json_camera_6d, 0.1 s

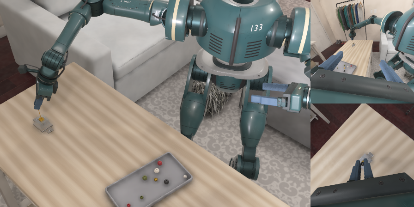R -431 3 1433, -42 71 56, -22 -68 70, 10. L 313 -33 1153, -87 -13 48, 49 -33 81, 110. Base. Camera 1119, 0 -71 -70
{"right": {"position": [-0.431, 0.003, 1.433], "rotation": [-0.879, -0.169, -0.445, -0.221, -0.683, 0.696], "gripper": 0.010}, "left": {"position": [0.313, -0.033, 1.153], "rotation": [-0.051, -0.937, -0.346, 0.491, -0.325, 0.808], "gripper": 0.110}, "base": [0.000, 0.000, 0.000]}

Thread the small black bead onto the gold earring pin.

{"right": {"position": [-0.433, 0.006, 1.435], "rotation": [-0.879, -0.171, -0.446, -0.221, -0.683, 0.696], "gripper": 0.008}, "left": {"position": [0.313, -0.033, 1.153], "rotation": [-0.051, -0.937, -0.346, 0.491, -0.325, 0.808], "gripper": 0.110}, "base": [0.000, 0.000, 0.000]}
